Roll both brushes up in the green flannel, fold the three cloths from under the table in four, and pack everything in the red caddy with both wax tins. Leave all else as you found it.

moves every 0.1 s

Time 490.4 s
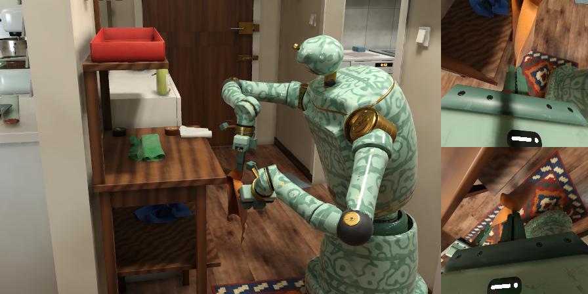C519 R514652633488599489531514594002e510595709 L521672601473571565595509530002e584644512

R501506500497498499500 L505484491484501495500
R502506499497498498500 L505484494484501495500
R502507499497498498500 L504484495484501495500
R502507500497498498500 L503483495484502495500
R502508499497498498500 L503482496485502495500
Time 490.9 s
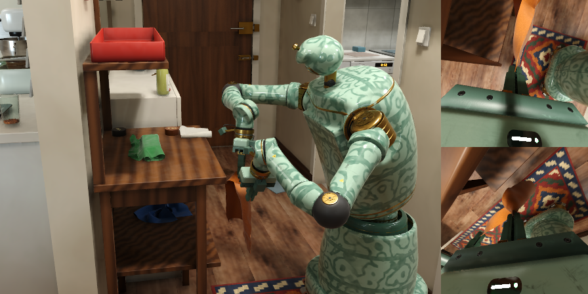C519 R515656633492598483527518594002e511600713 L523663596481590539596509525002e568633513

R502507498497499499500 L503482497485501495500
R502508498497499499500 L503483497486501496500
R502507498497498499500 L503483497486501496500
R502507499497498498500 L502483498487501496500
R502507499497499498500 L502484498488501496500
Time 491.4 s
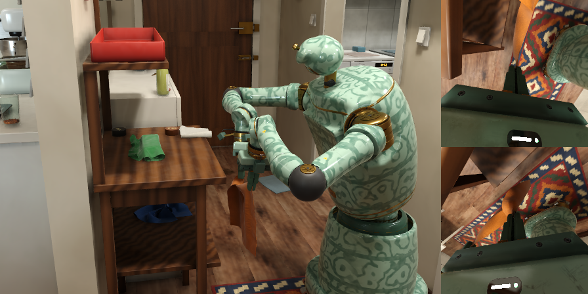C519 R516659632496597478525522594002e512605715 L523653595488598516597508521002e554616518

R502507498498499499500 L502485499489501497500
R502507498498499499500 L502486499490501497500
R502506498498499499500 L501487500491501497500
R501505499498499499500 L501489501492500498500
L501493500495500499500
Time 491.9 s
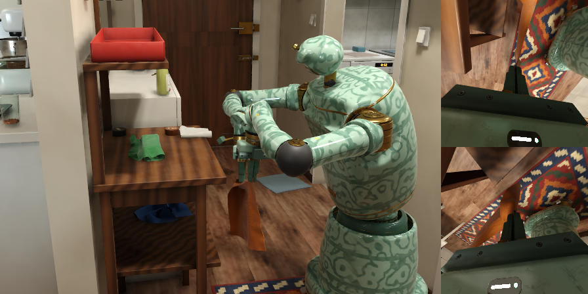C519 R516662631498597475524525594002e513609716 L524646594493600499598507519002e546602524

R501502500
hold
L500501500
hold
hold
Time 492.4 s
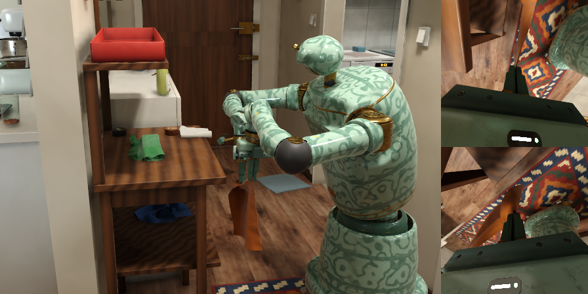C519 R516662631498597475524525594002e513609716 L524646594493600499598507519002e545601525

hold
hold
hold
R500500500500500500510
R500500500500500500505
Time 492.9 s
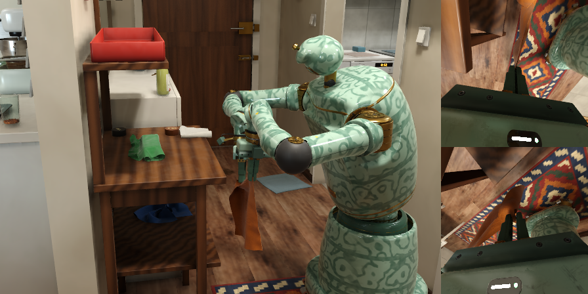C519 R516662631498597475524525594010e513609716 L524646594493600499598507519002e545601525

R500500500500500500503
hold
R501500500500500500507
R501499501
R501499501500499501506
